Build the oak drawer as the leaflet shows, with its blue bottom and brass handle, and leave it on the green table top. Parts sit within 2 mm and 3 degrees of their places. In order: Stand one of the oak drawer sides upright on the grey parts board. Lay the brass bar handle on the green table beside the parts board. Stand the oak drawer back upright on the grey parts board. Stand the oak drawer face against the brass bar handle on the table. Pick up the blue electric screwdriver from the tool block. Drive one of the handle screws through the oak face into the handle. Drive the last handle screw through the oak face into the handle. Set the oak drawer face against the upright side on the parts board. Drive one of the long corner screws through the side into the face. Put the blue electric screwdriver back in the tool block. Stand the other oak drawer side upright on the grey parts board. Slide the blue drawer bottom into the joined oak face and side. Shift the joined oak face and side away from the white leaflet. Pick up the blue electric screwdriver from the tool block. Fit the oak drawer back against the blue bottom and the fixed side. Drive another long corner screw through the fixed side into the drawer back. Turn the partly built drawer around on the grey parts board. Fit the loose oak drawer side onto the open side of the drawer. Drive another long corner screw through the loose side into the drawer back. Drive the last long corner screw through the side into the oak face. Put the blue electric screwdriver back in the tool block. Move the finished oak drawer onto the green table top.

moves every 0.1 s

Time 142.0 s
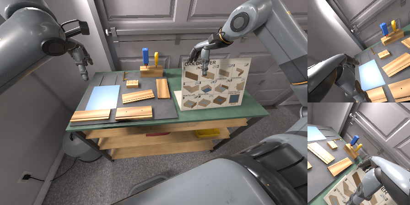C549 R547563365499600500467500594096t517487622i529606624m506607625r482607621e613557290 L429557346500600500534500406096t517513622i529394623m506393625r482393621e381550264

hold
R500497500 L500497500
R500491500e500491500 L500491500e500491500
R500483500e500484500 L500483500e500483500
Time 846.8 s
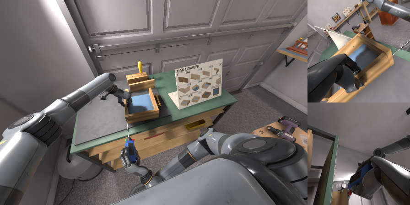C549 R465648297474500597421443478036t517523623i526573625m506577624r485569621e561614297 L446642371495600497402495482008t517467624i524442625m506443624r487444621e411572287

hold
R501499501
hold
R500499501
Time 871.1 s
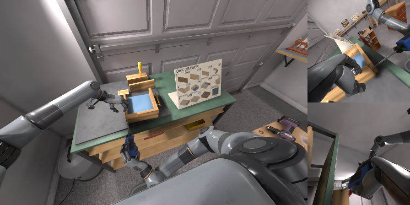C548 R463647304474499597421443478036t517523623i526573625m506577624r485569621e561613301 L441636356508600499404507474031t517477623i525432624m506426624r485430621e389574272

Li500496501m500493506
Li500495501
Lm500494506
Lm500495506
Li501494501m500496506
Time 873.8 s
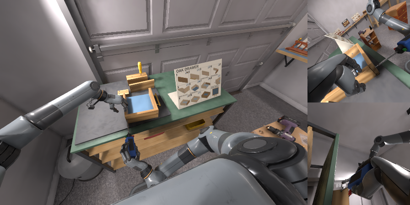C548 R463647304473499596421443478036t517523623i526573625m506577624r485569621e561613300 L441636356508600499404507473031t517477623i526428625m506431625r485430621e389574271

Rm499484495 Li499507499
Rm499484495
Rm499484495 Li499508499m500488505
Rm499484495
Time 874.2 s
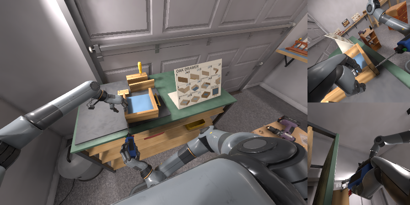C548 R463647304473499596421443478036t517523623i526573625m506577624r485569621e561613301 L441636356508600499404507473031t517477623i526428625m506431624r485430621e389574271

R497501508m499484495 Lm500487504
Rm499484495 Li499509498
Rm499484495 Lm500487505
R498501509m499484495 Li499510498
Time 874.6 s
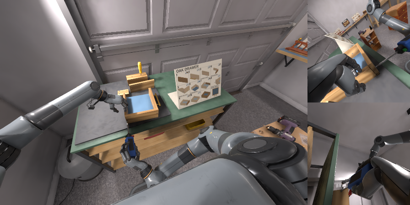C548 R463647304473499596421443478036t517523623i526573625m506577624r485569621e561613301 L441636356508600499404507473031t517477623i526428625m506431624r485430621e389574271

Rm499484495
Rm499484495 Li499510498m500486505
Rm499484495 Li499511498
Rm499484495
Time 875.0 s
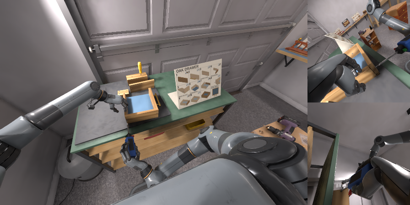C548 R463647304473499596421443478036t517523623i526573625m506577624r485569621e561613301 L441636356508600499404507473031t517477623i526428625m506431624r485430621e389574271

Rm499484495
Rm499484495 Li499512498m500485506
Rm499484495 Lm500485506
Rm499484495
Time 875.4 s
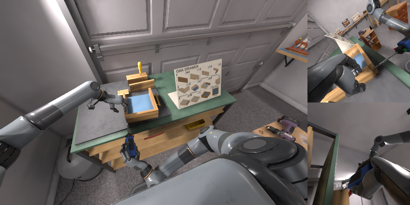C548 R463647304473499596421443478036t517523623i526573625m506577624r485569621e561613301 L441636356508600499404507473031t517477623i526428625m506431624r485430621e389574271

Rm499484495 Li499513498
R497501509m499484495 Lm500484506
R497501510m499484495 Li499513497
Rm499484495
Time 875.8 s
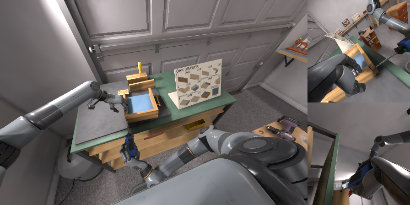C548 R463647304473499596421443478036t517523623i526573625m506577624r485569621e561613301 L441636356508600499404507473031t517477623i526428625m506431624r485430621e389574271

Rm499484495 Lm500483505
R497501510m499484495 Li499514496
R497501511m499484495 Li499514497
Rm499484496 Lm500482506
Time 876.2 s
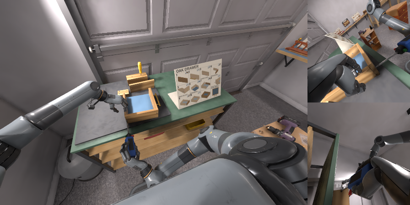C548 R463647304473499596421443477036t517523623i526573625m506577624r485569621e561613301 L441636356508600499404507472030t517477623i526429625m506432624r485430621e389574271

Rm499484496 Lm500481506
Rm499484496
Rm499484495 Lm500480506
Rm499484495
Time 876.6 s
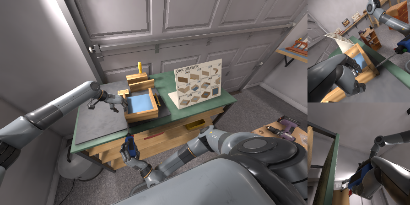C548 R463647305473499596421443477036t517523623i526573625m506577624r485569621e561613301 L441636356508600499404507472030t517477623i526429625m506431624r485430621e389574271

Rm499484495 Li499515496
Rm499484496 Lm500479505
R497501511m499484496
Rm499484495
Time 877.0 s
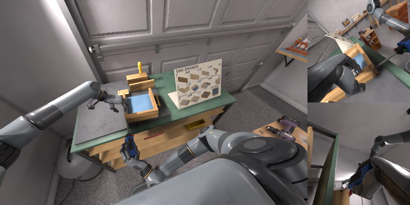C548 R463648305473499596421443477036t516523623i526573625m506577624r485569621e561613301 L441636356508600499404507472030t517477623i526429625m506431624r485430621e389574271

Rm499484495
R497501511m499484495 Lm500478505
R497501512m499484496 Li499516496
Rm499484496
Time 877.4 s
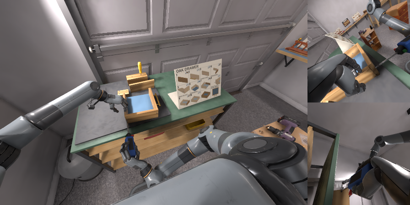C548 R463648305473499596421443477036t516523623i526573625m506577624r485569621e561612301 L441636356508600499404507472030t517477623i526429625m506431624r485430621e389574271

Rm499484496
Rm499484495
Rm499484495 Lm500478505
Rm499484495 Li500494502
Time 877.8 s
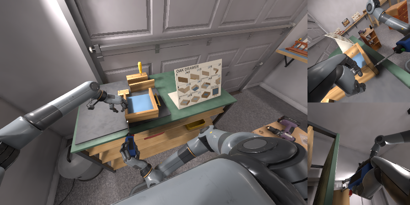C548 R463648305474499596421443478036t516523623i526573625m506577624r485569621e561613301 L441636356508600500404507473027t517477623i524444621m506423624r485430621e389574271

Rm499484495 Li501487503m500487505
Rm499484496 Li501488503m500489506
R498500511500500501500m499484496 Li501493501m500491506
Rm499484495 Lm500493506
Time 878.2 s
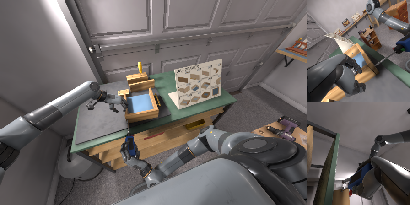C548 R463647305474499596421443478036t516523623i526573625m506578624r485569621e561613301 L441636356508600500404507473033t517477623i526431624m506424624r485430621e388574271

Rm499484495 Lm500493506
R497501512m499484495 Lm500494506
Rm499484495 L498526495m500494506
Rt509544480m499484495 Li500498501m500495506
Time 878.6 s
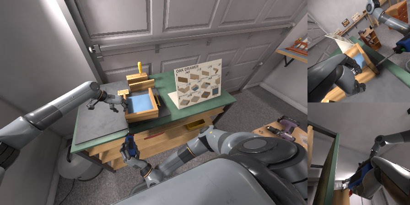C548 R463648305473499596421443478036t516523623i526573625m506578624r485569621e561613301 L441636356508600500404507473031t517477623i525432624m506427624r485430621e388574271

Rm499484495 Lm500496506
R497500512m499484496 Li500497501
Rm499484496 Lm500496505
Rm499484496 Li500497500
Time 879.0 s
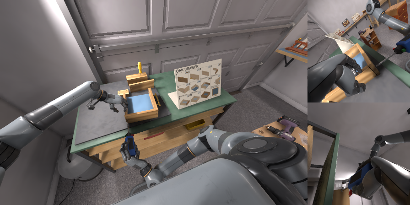C548 R463647305473499596421443478036t516523623i526573625m506577624r485569621e561612301 L441636356508600500404507473031t517477623i526430625m506429625r485430621e388574271

Rm499484495 Lm500495505
Rm499484495
Rm499484495 Li500500501m500495505
Rm499484496 Li500502500m500495505
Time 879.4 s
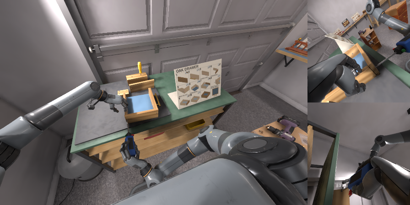C548 R463647306473499596421443478036t516523623i526573625m506577624r485569621e561612301 L441636356508600500404507473032t517477623i526428625m506430625r485430621e388574271

R497501512m499484496
Rm499484495
Rm499484495
Rm499484495 Li500502499
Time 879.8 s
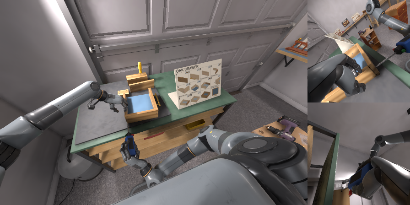C548 R463648306473499596421443477036t516523623i526573625m506577624r485569621e560612301 L441636356507600500404507473031t517477623i526429625m506431625r485430621e388574271

R497501513m499484496
Rm498484496
R497500512499501501500t506545479m500485497 Lm500492505
Lm500491505
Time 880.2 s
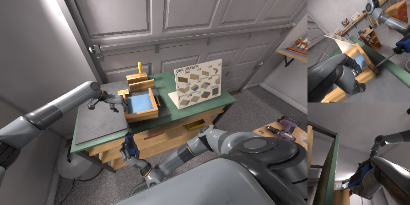C548 R463647306473499596421443477036t516523623i526573625m506578624r485569621e561612301 L441636356507600500404507473029t517477623i526431624m506432624r485430621e389574271

Li500499501
R497501512 Lm500490505
Rt511544479m500483495
hold
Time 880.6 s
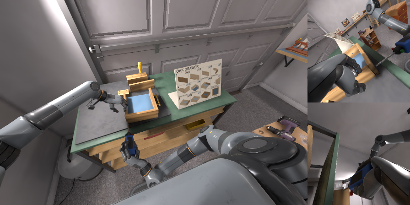C548 R463647306473499596421443478036t512523623i526573625m506579625r485570622e561612301 L441636356507600499404507473031t517477623i526429624m506431625r485430621e389574271

hold
R498501509 Lm500490504
R499501508
Rt512545479 Li500502501
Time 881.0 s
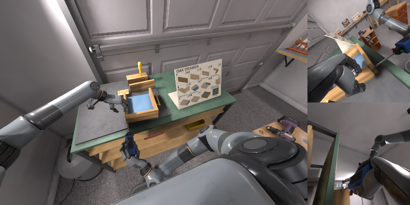C548 R463647306473499596421443478036t513523623i526573625m506578624r485570622e561612301 L441636355508600499404507473031t517477623i526429625m506431625r485430621e389574271

R498501507
hold
Lm500490503
Li500503500
hold
R499500506
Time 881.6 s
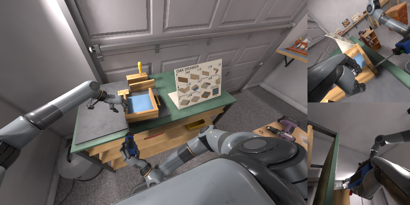C548 R463648306474499596421443478036t515523623i526573625m506578624r485569621e561612301 L441636355508600498404508473031t517477623i526429625m506430625r485430621e389574271

R499500505
Li500504500
Lm500489503
hold
Lm500489502
hold
R498501506
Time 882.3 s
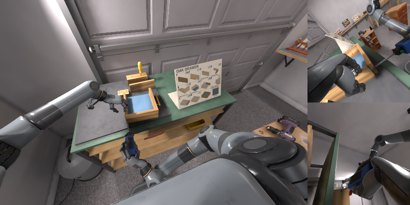C548 R463647306474499596421443478036t516523623i526573625m506578624r485569621e561612301 L441636355509600498404508472031t517477623i526429625m506430625r485430621e389574271

R498501508 Li500505499
R497501510
hold
R497500511 Li499506500
hold
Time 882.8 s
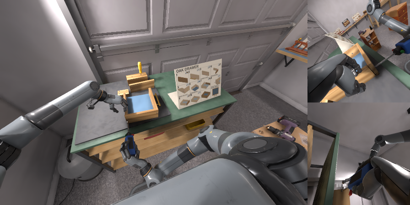C548 R463647306473499596421443478036t516523623i526573625m506578624r485569621e561612301 L441636355508600498404507472031t517477623i526429624m506430624r485430621e389574271

hold
R498501512t511545479 Lm500489503
Li499507500
Li499507501
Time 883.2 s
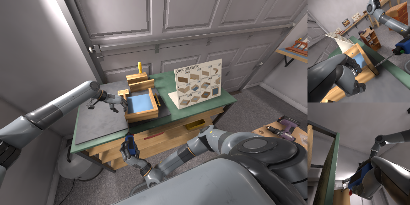C548 R463648306473499596421443478036t517523623i526573625m506577624r485569621e561612301 L441636355508600498404507472031t517477623i526429624m506430624r485430621e389574272

hold
hold
Lm500489503
hold
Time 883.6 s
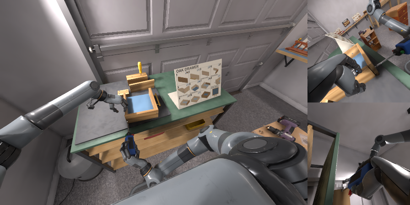C548 R463648306473499596421443478036t518522623i526573625m506577624r485569621e561612301 L441636356508600498404508472031t517477623i526430625m506429625r485430621e389574272

R497500512
Li499507499m500490503
R497500513
hold
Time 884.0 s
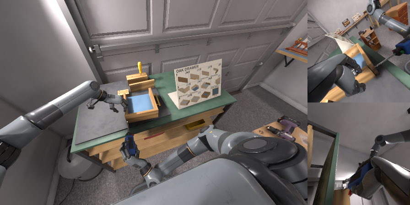C548 R462648306473499596421443478036t518522623i526573625m506577624r485569621e561612301 L441636356508600498404508472031t517477623i526430625m506429625r485430621e389574272

Rt505545479m500486497
Lm500490503
hold
hold
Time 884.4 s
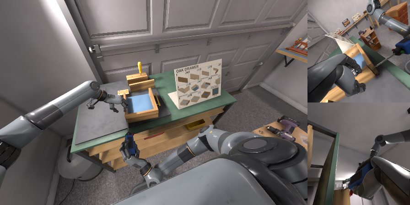C548 R462647306473499596421443478036t513523623i526573625m506578624r485569621e561612302 L441636356508600498404507472031t517477623i526430625m506430625r485430621e389574272

Rm500483495
hold
Rt512545479
hold
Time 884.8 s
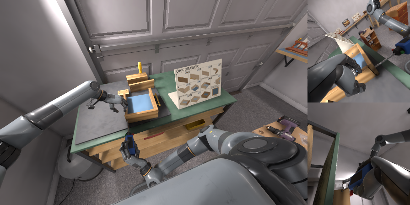C548 R462647307473499596421443478036t513523623i526573625m506578624r485570622e561612302 L441636356508600498404507472031t517477623i526430625m506430625r485430621e389574272

hold
hold
R497501513 Li499506498
hold
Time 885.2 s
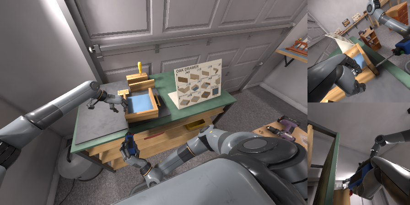C548 R462648307473499596421443478036t514523623i526573625m506578624r485569621e561612302 L441636356508600498404507472031t517477623i526430625m506430624r485430621e389574272

Rt508545479m500484496
Lm500490504
hold
Li499506500
